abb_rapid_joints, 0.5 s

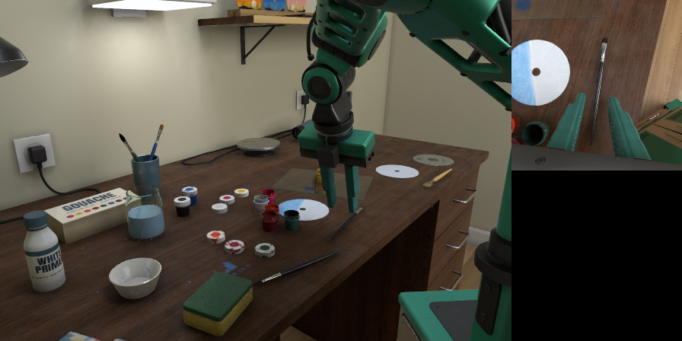R joints -109 59 -95 129 -48 28 -90, 604 219 60, 29 -21 -94, -61 -80 -1, 34. Camera -122 421 377, 95 -3 -32, -4 -100 -2
MoveAbsJ [-109.2,58.5,-95.1,129.5,-48.2,28.0,-89.7], vmax, fine, tool0;
g_MoveTo 34.0;

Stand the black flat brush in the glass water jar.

MoveAbsJ [-109.2,59.8,-94.2,129.9,-47.6,27.2,-89.6], vmax, fine, tool0;
